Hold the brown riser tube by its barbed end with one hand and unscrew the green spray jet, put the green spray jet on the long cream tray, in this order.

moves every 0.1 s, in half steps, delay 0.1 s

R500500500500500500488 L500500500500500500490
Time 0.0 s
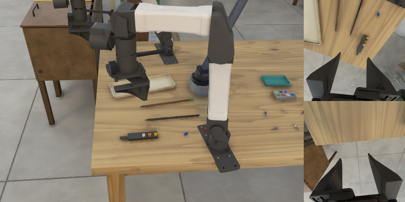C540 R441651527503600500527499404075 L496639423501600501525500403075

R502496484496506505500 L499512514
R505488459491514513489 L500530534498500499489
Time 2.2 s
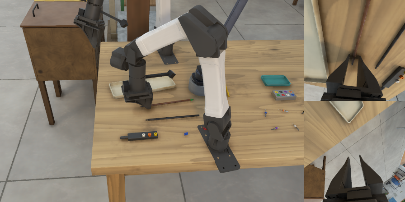C540 R449641493475592469490466407028 L502677451500600503517503402027

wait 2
L506526502500500497474
hold
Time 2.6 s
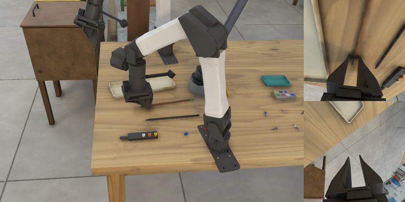C540 R449641493475592469490466407028 L503677450500600502517502402018

hold
hold
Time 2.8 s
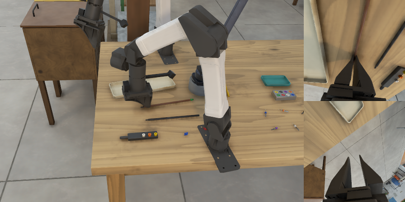C540 R449641493475592469490466407028 L503677450500600502518502402006

R505494494496502502500 L502516504
R509488484492504501500 L494482501509496494500
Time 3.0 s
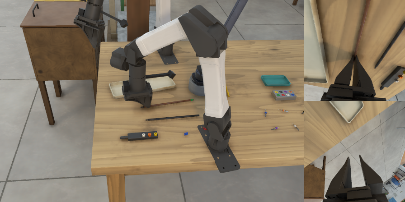C540 R449641492475592469490466407028 L502677450500600502518502402006

R514482471486506502500 L484442491519490491500
R522478454478510503500 L468412469536476489500
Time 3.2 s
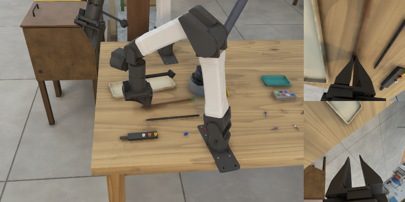C540 R450640490474591467488463408028 L503674449505600506520504402006

R529474440472514504500 L450400446552462494500
R534470433469516502500 L445410432558452498500
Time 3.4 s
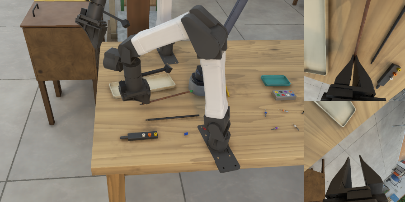C540 R452638485471588461484456412028 L499666444507598521532517407006

R536468434467516501500 L449430430556448504500
R538468438467514498500 L451446434556446509500
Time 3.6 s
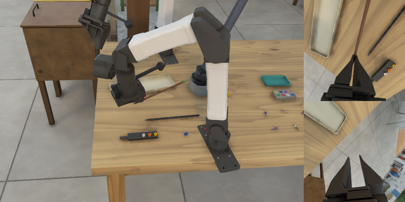C540 R455636479469583454480447417028 L493660438501592539547534418006

R541468441466512495500 L454456431554442510500
R542466439466510492500 L455466432552442514500
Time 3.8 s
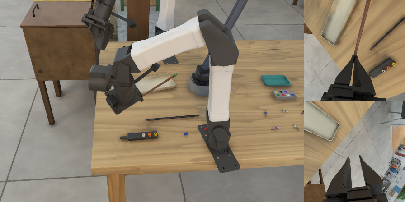C540 R459633474468579448475440424028 L488656431490584553559548435006

R544466440466510492500 L454472434549440518500
R547466443464508491500 L454476434545440523500
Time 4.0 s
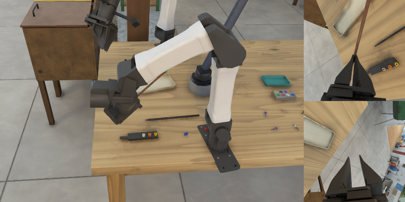C540 R462630469468574441471433432028 L484654425474574562567560456006

R550466445466506490500 L451478434543438526500
R554464448465506487500 L453482436540438530500
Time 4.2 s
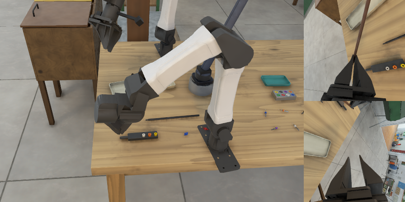C540 R466628464469568434467427440028 L479652418456563564568570478006

R552464449466504485500 L456486435539438531500
R554466450466502482500 L461494442534442528500
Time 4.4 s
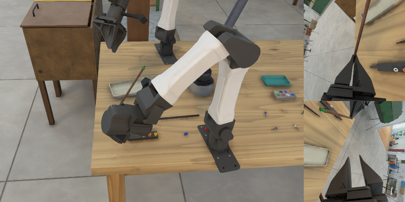C540 R471625459470563428462423449028 L475652412438551560563578500006

R551474451467502483500 L466500448529448524500
R544490448473502483500 L475498459522458521500
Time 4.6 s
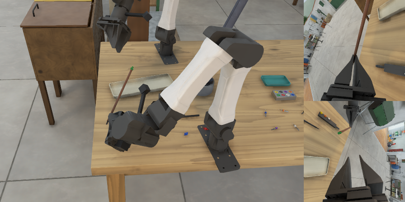C540 R475622454473557422457420457028 L471652407424540552555581518006

R532506449482502484500 L481498469515468516500
R518512456488500489500 L489498482507482510500
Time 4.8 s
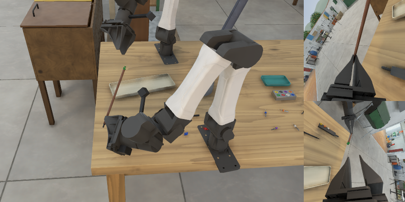C540 R478622450475553419453420463028 L469651404416532545547584528006

R507516468 L496498492502494504500
R501516481498500496500 L500500497
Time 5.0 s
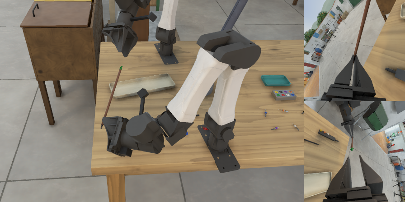C540 R479622446476551417452420465028 L468650403415530543544585529006

L501502498
R501512496
